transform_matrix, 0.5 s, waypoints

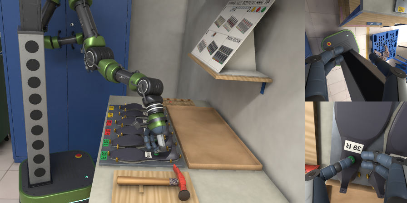R 247 -829 827, 1 -2 -100, 0 100 -2, 18, tips 0 -17 128, 12 18 131, -12 17 131. L 196 27 932, -3 -42 -91, -43 -81 39, 58, tips 0 39 146, 12 -37 147, -12 -37 147. Base. Camera -158 -1576 1321, 43 84 -33, 90 -42 9
right matrix: -1.000 -0.003 0.010 0.247 -0.003 1.000 -0.019 -0.829 -0.010 -0.019 -1.000 0.827; gripper: 0.018; thumb: 0.000 -0.017 0.128; index: 0.012 0.018 0.131; middle: -0.012 0.017 0.131
left matrix: 0.903 -0.428 -0.027 0.196 -0.398 -0.813 -0.424 0.027 0.159 0.394 -0.905 0.932; gripper: 0.058; thumb: 0.000 0.039 0.146; index: 0.012 -0.037 0.147; middle: -0.012 -0.037 0.147
base: 0.000 0.000 0.000

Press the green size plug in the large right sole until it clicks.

right matrix: -0.963 0.268 -0.001 0.267 0.268 0.963 0.025 -0.798 0.007 0.024 -1.000 0.867; gripper: 0.022; thumb: 0.000 -0.020 0.130; middle: -0.012 0.018 0.131
left matrix: 0.904 -0.428 -0.028 0.197 -0.399 -0.814 -0.422 0.026 0.157 0.392 -0.906 0.932; index: 0.012 -0.038 0.147
